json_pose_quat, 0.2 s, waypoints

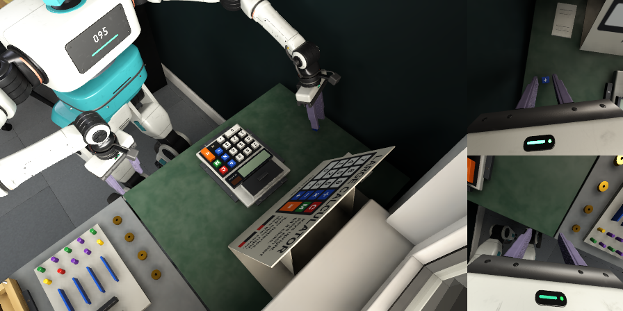R 320 -220 87, 0 0 -100, 0 -100 0, 70. L 706 297 47, 34 -1 -94, 0 -100 1, 38. Base. Camera 830 -403 905, -30 43 -85, 85 52 -3
{"right": {"position": [0.320, -0.220, 0.087], "rotation": [0.001, -1.000, 0.000, -0.002], "gripper": 0.070}, "left": {"position": [0.706, 0.297, 0.047], "rotation": [0.003, 0.985, 0.000, 0.174], "gripper": 0.038}, "base": [0.000, 0.000, 0.000]}

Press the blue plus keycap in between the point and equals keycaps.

{"left": {"position": [0.706, 0.297, 0.038], "rotation": [0.002, 0.985, 0.005, 0.174]}}
